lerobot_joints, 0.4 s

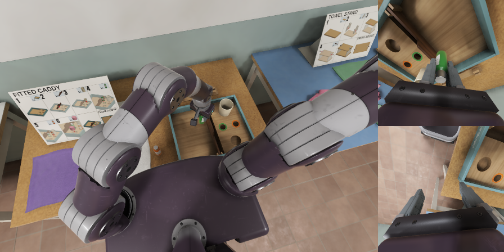R joints 79 18 29 132 -19 0 5, 104 -418 178, 0 -1 -100, 91 42 0, 87. L joints -49 44 25 77 1 26 0, 376 -182 156, 9 -11 -99, 75 66 -1, 28. Torso joints 817. Base. Camera 1 -20 872, 43 -11 -90, -25 -97 0
{"right_j1.pos": 79.1, "right_j2.pos": 18.4, "right_j3.pos": 29.0, "right_j4.pos": 131.9, "right_j5.pos": -19.0, "right_j6.pos": 0.1, "right_j7.pos": 4.7, "right_grip.pos": 93, "left_j1.pos": -49.2, "left_j2.pos": 43.9, "left_j3.pos": 24.6, "left_j4.pos": 76.9, "left_j5.pos": 0.8, "left_j6.pos": 26.4, "left_j7.pos": 0.2, "left_grip.pos": 29, "t1.pos": 817.0, "forward.pos": 0.0, "left.pos": 0.0, "turn_left.pos": 0.0}

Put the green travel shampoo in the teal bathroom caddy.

{"right_j1.pos": 79.1, "right_j2.pos": 18.5, "right_j3.pos": 28.9, "right_j4.pos": 131.9, "right_j5.pos": -19.0, "right_j6.pos": 0.2, "right_j7.pos": 4.7, "right_grip.pos": 93, "left_j1.pos": -52.9, "left_j2.pos": 48.3, "left_j3.pos": 21.3, "left_j4.pos": 70.9, "left_j5.pos": 0.7, "left_j6.pos": 31.3, "left_j7.pos": 0.4, "left_grip.pos": 0, "t1.pos": 817.0, "forward.pos": 0.0, "left.pos": 0.0, "turn_left.pos": 0.0}
